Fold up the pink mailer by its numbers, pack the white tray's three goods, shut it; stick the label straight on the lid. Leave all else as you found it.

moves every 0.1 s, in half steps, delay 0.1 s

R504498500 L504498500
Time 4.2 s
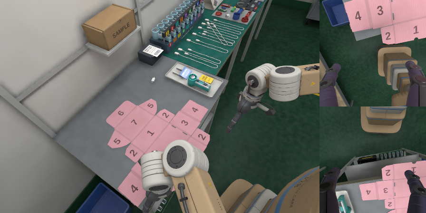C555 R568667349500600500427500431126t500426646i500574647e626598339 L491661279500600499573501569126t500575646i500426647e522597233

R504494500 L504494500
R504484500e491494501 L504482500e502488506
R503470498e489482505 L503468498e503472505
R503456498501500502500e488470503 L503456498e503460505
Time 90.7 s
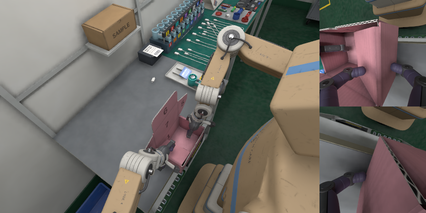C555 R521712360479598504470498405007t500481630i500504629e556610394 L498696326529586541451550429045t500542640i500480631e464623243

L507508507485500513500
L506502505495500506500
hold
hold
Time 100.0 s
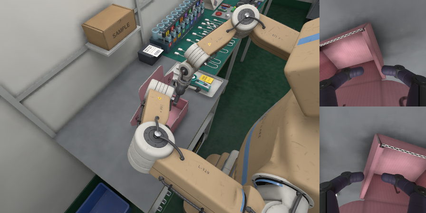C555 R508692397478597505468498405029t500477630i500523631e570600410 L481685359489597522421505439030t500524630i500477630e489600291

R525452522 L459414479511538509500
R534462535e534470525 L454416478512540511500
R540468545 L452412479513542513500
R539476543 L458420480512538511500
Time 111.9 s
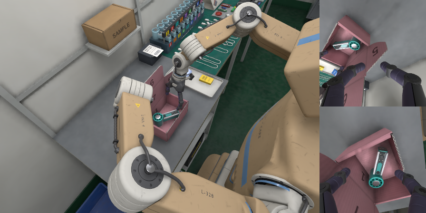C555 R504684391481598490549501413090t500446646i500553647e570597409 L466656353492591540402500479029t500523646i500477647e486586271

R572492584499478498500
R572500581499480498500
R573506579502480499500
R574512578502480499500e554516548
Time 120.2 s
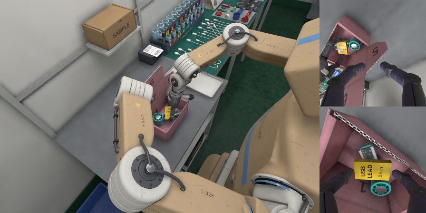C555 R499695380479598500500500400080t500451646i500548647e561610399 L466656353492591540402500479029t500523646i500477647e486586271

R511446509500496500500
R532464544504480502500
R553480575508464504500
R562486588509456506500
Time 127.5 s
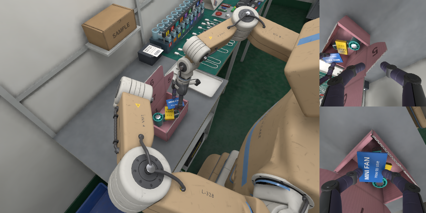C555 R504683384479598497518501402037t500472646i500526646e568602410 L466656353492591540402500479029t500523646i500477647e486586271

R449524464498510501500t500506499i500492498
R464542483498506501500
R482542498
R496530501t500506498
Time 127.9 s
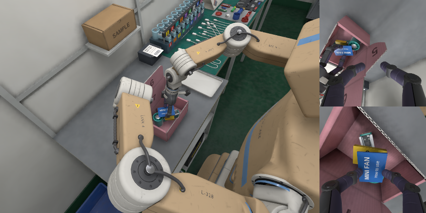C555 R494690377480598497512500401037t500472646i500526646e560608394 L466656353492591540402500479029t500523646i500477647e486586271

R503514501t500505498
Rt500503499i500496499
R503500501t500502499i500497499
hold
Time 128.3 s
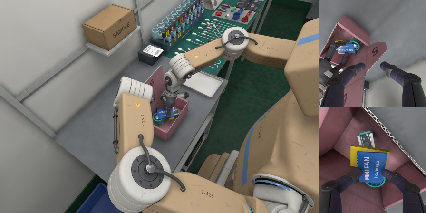C555 R493693377479598497512500401037t500472646i500526646e559611393 L466656353492591540402500479029t500523646i500477647e486586271

R506498501
hold
hold
Rt500503500i500496499
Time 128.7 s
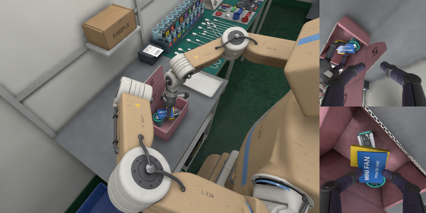C555 R493693377479598497512500401038t500472645i500526646e559611393 L466656353492591540402500479029t500523646i500477647e486586271

Rt500504500i500495499
hold
R507498503t500502499i500497499 L506496501
hold
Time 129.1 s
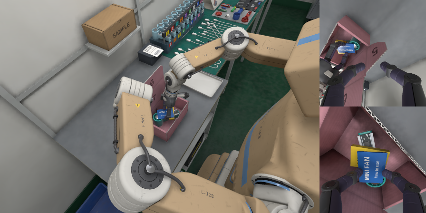C555 R493693377479598497512500401037t500472646i500526646e559611393 L466656353492591540402500479029t500523646i500477647e486586271

hold
hold
R506500501
Rt500500501i500499500
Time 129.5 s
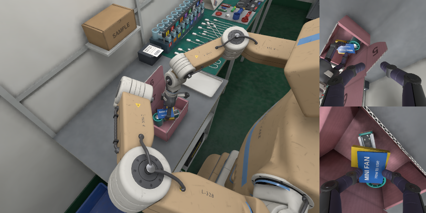C555 R494694378479598497512500401038t500472645i500526646e559611394 L466656353492591540402500479029t500523646i500477647e486586271

Rt500496501i500505501
R503496501t500493501i500509501
R503494501t500492500i500510501
R504488499
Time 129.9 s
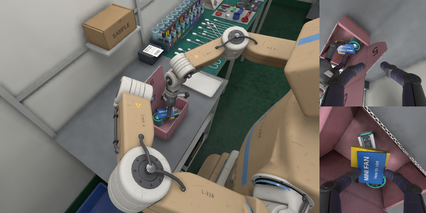C555 R493694378479598497512500401048t500467646i500531647e559611394 L466656353492591540402500479029t500523646i500477647e486586271

R504474499i500503500
R504462499i500501500
R506454501
R506458501t500501500
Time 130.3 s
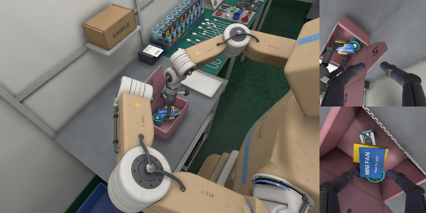C555 R493689378479598497512500401056t500463646i500536647e559608394 L466656353492591540402500479029t500523646i500477647e486586271

R503472501
hold
hold
hold
R534468518499498506500t500512500i500488500 L503496508
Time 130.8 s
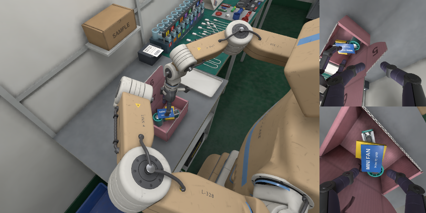C555 R493684378479598497512500401055t500464646i500536647e560605393 L466656353492591540402500479029t500523646i500477647e486586271

R562436535498496511500 L502496513
R570418554498496516500t500503499i500495499e575446606 L504496517
R562420559497496514500t500513496i500480494e578442583 L503496515
R544422569496496512500t500506499i500492498e575448565 L498496511
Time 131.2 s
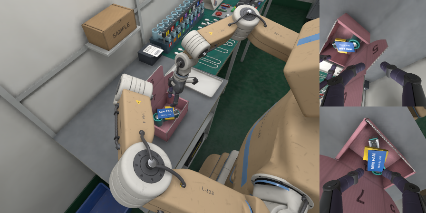C555 R501675382474596496514500401036t500474646i500526647e570598410 L466656355492591540402500479029t500523646i500477647e487586273

R522428579496496512500t500515496i500480494e564468551 L498496511500498500500
R502436585498496511500t500496502i500507503 L499498513
R486444587498496511500 L500496514
R465472570498496508500 L501496512
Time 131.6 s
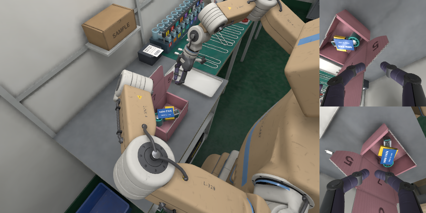C555 R507660398464593494517500401009t500485643i500511643e584590422 L465656358492591540402501479029t500523646i500477647e488586277

R447492550t500497501 L500496510
R459500525 L499496506
R485498506
hold
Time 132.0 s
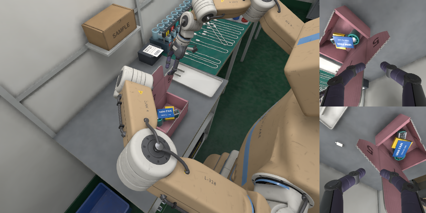C555 R499655412461592491519499402029t500477646i500523647e582590419 L465655361492591540402501478029t500523646i500477647e489586280

hold
R503498498501500502500
hold
L501500497
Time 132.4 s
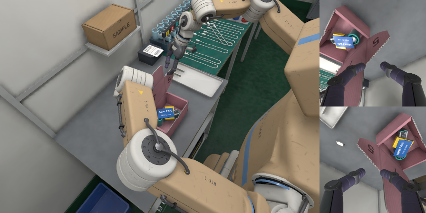C555 R498655412460591492519500402029t500477646i500523647e582590419 L465655361492591540402500478029t500523646i500477647e489586280

hold
L501498497
hold
hold
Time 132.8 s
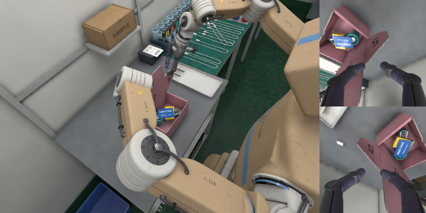C555 R498655412460591492519500402029t500477646i500523647e582590420 L464655361492591540402500478029t500523646i500477647e489586280

hold
R501520497 L503520498500498500500
R501542497 L504542499
R502548499 L504546499
R503538498500504500500 L503538498500496500500
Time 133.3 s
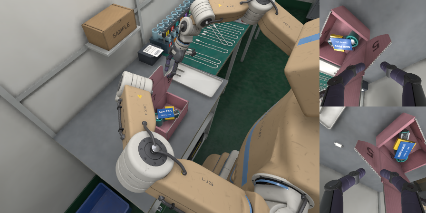C555 R498661412460591492519500402029t500477646i500523647e581593420 L465661361491591540403500478029t500523646i500477647e488589280

R503522493498522501500 L506522498500478500500
R503506491498540501500 L508508502500460500500
R502500489498550501500 L511502502502450499500e511498524
R502502489497552499500 L511500502502448499500
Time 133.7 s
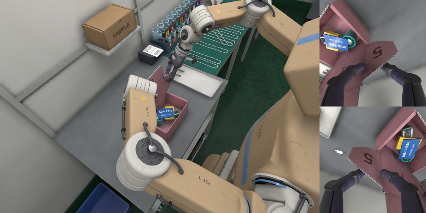C555 R498665411459591498504499400029t500477646i500523647e580597422 L465666361486591538407501463029t500523646i500477647e487592281

R507502488496562501500 L513500498502438496500
R512498485494570502500e476488468 L518500498505430494500
R512496482491572504500e477472460 L519498497507428493500
R509496482490572507500e479468454 L521496498510428493500e525496541
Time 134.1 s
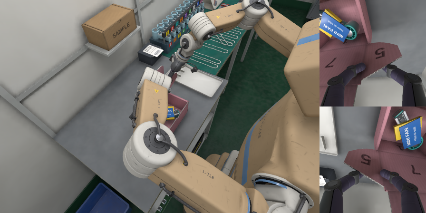C555 R499666409461591513461496408029t500476646i500523647e577596417 L467666361473591531432504427029t500524646i500478646e490591286

R506496481490570510500e476476454 L520496501511430495500e531490542
R505496479491568511500e476480451 L521496503512434497500e536484543
R504496481493560512500e478482450 L521496505513440498500t500499499e540484541
R502496482495554511500i500502500e477490452 L519496506513446498500i500498500e539490539
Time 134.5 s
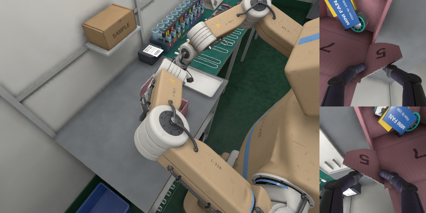C555 R500666405466590527418486444029t500476646i500522646e572589408 L471666361462590520482514403029t500524646i500478646e496589294

R499498481495548511500t500501499e479494454 L517498508512452499500e537494537
R499498481497540509500i500503500e481496457 L516498509510460500500t500499500e534500535
R499498484497524507500 L514498507507474503500i500497501
R498498489499512506500i500503501 L509496506504488502500
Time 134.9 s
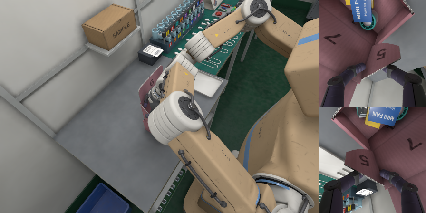C555 R500666402469589535406478473029t500477646i500522646e569587398 L474666363456589514514522403028t500523646i500478646e503587302

R498498494 L506498505503496501500i500497501
Ri500503501
L503498498
Li500498500
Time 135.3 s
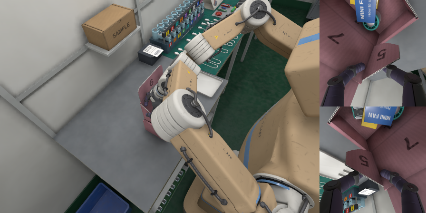C555 R499666401469588536406476476030t500477646i500523647e568587397 L475666364455588514517524404030t500523646i500477647e505587303

Rt500500501
R503498498500498500500t500499501i500496500 L503498498500504500500t500500501i500505500
R505498494502478499500i500495500 L505498497500524500500t500501500
R509498492501456497500i500494500 L509498496498544501500i500506500
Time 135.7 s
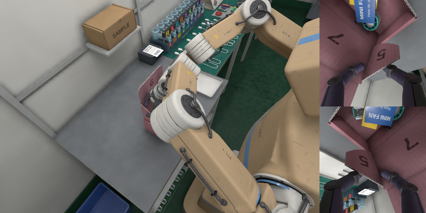C555 R499666401468588535406477473030t500475647i500522647e568587397 L475666364455588515513523404029t500524646i500478647e504587303

R512498492501446497500i500494500 L511498495497554499500i500506500
R510498493501444497500i500494500 L513498494497556499500i500506500
R509500492501444497500t500501499i500494499 L510500493498556501500t500499500i500506500e471494454
R509500492502444499500i500494499e531496539 L510500493498556501500t500499500i500506500
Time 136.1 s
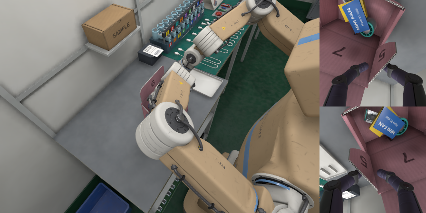C555 R501666399459589521423479439024t500474647i500515647e574586407 L477666363464589529475521405024t500526646i500485647e498585293

R512500492502442499500i500495500e530498537 L510498493496558501500i500506500
R510498493502446496500t500501500i500496500 L511498495497554499500i500506500
R505500494501468497500t500501500i500496500 L508500497499532498500i500506499
R504500495499488498500i500495500 L506500498500512500500t500495499i500505498
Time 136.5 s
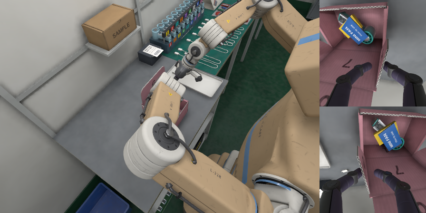C555 R502666398455589506452481414019t500473646i500509647e581585414 L479667363477589539441519421018t500527647i500492647e493584284

R504498495i500495500 Lt500490497i500510494
R504498495498500501500t500506498i500495497 L506498498502500499500t500486495i500515491
Rt500511497i500489494 Lt500487495i500513492
R505500497t500515495i500485491 L505498497t500489497i500509496
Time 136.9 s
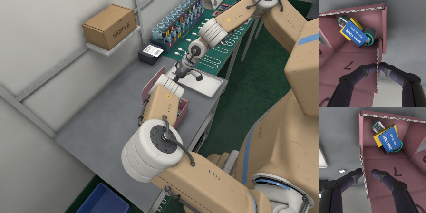C555 R503667397455589504454481413011t500475646i500503645e581585416 L480667362479589540439520423000t500519644i500503641e492584283

R505500497498500501500i500489493
R505498497t500510497i500491496 L506498498
R504498495 L506498498502502499500t500490497i500510496
R504498495 L505500497i500510495
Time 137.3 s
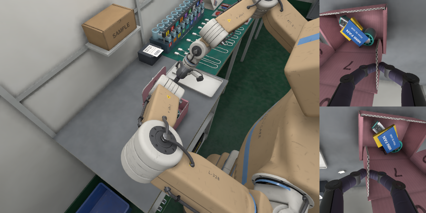C555 R503667397455589503454480413000t500481644i500497642e582585416 L480667362479589540439520423000t500518645i500503642e492584283

Rt500510497i500491495 Lt500489496i500511495
Rt500511497i500490495 Li500511494
hold
Rt500511496
R503498498498498501500i500489494 L503498498
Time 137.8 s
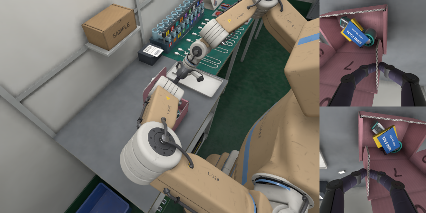C555 R503667396455589503454480413000t500481645i500497643e582585416 L480667362479589541439521424000t500519645i500503643e491585282

R509502492497498502500 L510502493503500498500
R515508487496498505500 L517508489506502498500
R520514484498496511500 L522514485511504502500
R526518485498494518500 L525518480516506506500
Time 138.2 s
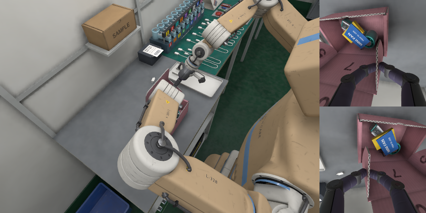C555 R505669395452588501456477413000t500481645i500497643e583586418 L482669361480588544438523425000t500519645i500503643e490585280

R530522484499494520500 L527524479520506508500
R529526485500494522500 L525528480520506508500
R524528486502494521500 L522530483518506509500
R522530485503494519500 L520530484517506510500
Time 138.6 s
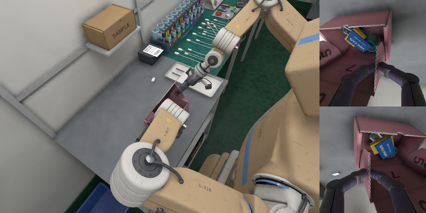C555 R510674392439580499464471411000t500482645i500498643e588591425 L487674357477580556433529431000t500518645i500502643e485590274

R518530488504496517500 L518530488512502511500
R515528490505500514500i500487492 L515530490508500512500i500513492
R512528492508500512500e489528502 L513528494508500512500e494528516
R507524493507500510500e488526501 L510524493507500510500e495524511
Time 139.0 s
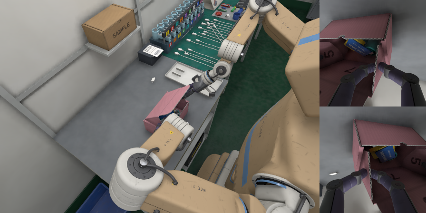C555 R513680390431572501469471410000t500482645i500498644e589598429 L490680355471572563430529435000t500518645i500502643e483596274

R507520496506500508500e493526504 L507520496506500508500e496524508
R505516497504500507500e496524505 L505516497504500507500e495522503
R503508498e498514504 L503508498e498514504
Re501504502
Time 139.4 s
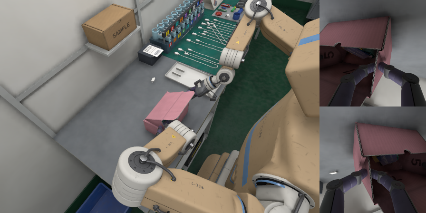C555 R514684389427568504470473408000t500483644i500498644e587603429 L491684354467568566428527436000t500518645i500502643e482601277

Rt500509497i500486491
hold
Rt500506498i500489493 Lt500493498i500511494
R501496497t500502499i500496498 Lt500498499i500504498
R502496496t500499500i500501500 L504496499t500501500i500499500
R504494495t500497500i500503500 L506494498t500503500i500497500
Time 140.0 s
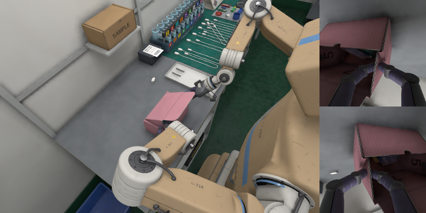C555 R515684389427568504470473408000t500481645i500499644e586603429 L491685354467568566428527436001t500518645i500501644e482601277

R507492496499500498500t500496500i500505500 L507492496499500498500t500505500i500495500
R515482494495502486500t500482501i500527502 L513480484485496488500t500518501i500473502
R527472496493508471500t500472500i500534502 L517466472471490476500t500530501i500462503
R536464502490512463500t500480501i500528502 L512462461470484463500t500521501i500467502
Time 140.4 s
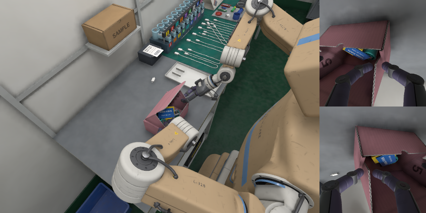C555 R517682389432573503468473409028t500469646i500513645e586600428 L493682352470574560431527433028t500531646i500486645e483597277

R538464510486516461500t500496500 L503468454479476451500t500506500
R533464524475524466500t500508500i500507500 L491480455493472444500t500495500i500491500
R526464535464530476500t500508500i500503500 L482490459505468443500t500495500e473526400
R523466545459534482500 L477496462512466443500
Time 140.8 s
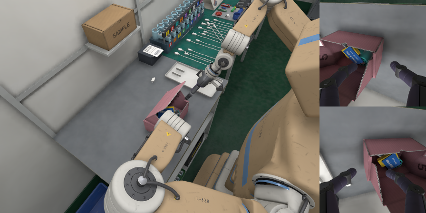C555 R524676392452588499448470420058t500461646i500535646e591589426 L493678343490587548456539419066t500543646i500460647e483591266

R524466549457536486500 L477498462518466444500
R524468549458536488500e564514534 L479500461518466444500
R523470548459534489500e558514526 L479500461516466445500
R521470549459536489500 L477500462516466445500
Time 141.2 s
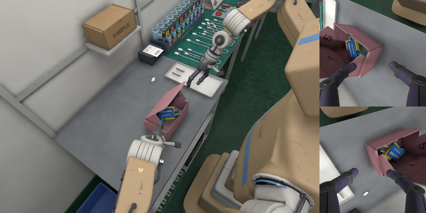C555 R529669402458589482427456448056t500463646i500535646e606591434 L489678335512580558498559419065t500542646i500459647e479601244

R520472544462534490500 L479500466515468451500
R515482529476522492500 L487498477510480469500
L496498491504492488500
L502498499
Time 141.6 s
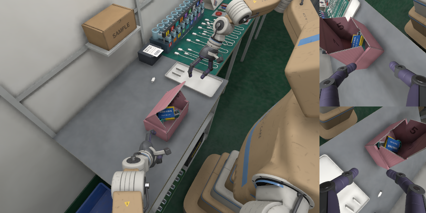C555 R532665409459586471417451474056t500463646i500535646e616594438 L485678330522570568530562427065t500542646i500459647e482611229

hold
hold
hold
R501498497 L503496501
L504496502
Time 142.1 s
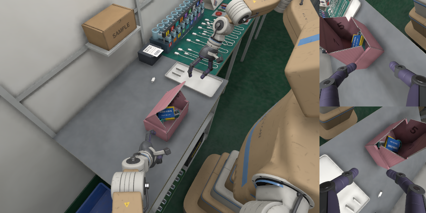C555 R532665409459587471416452474056t500463646i500535646e616594438 L485678330522570568531561427065t500542646i500459647e482611229

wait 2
L503498498
hold
R488484501491508494500 L499500503503496486500
R467462505475524481500 L493506514507484464500
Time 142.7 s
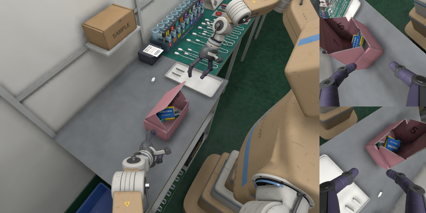C555 R532665409459587471417452474056t500463646i500535646e616594438 L485678330522570568530561427065t500542646i500459647e482611229

R452448508464534471500 L489512522510476447500
R448446509461538468500 L489514522511474442500
R447446504461538468500 L490514521511474442500
R445444501460538469500 L491514523511474442500e496550515
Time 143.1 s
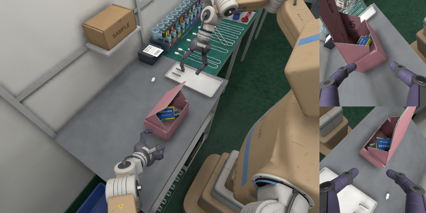C555 R523656411467585459406466503056t500463646i500535646e604591434 L484680334533556576560550437065t500541646i500459647e480618231

R442450486465534473500 L492514524511474442500
R438462465472528480500 L494514526511474442500
R441476446482518488500 L500514532510478450500
R448490434492508496500 L510512544507482464500
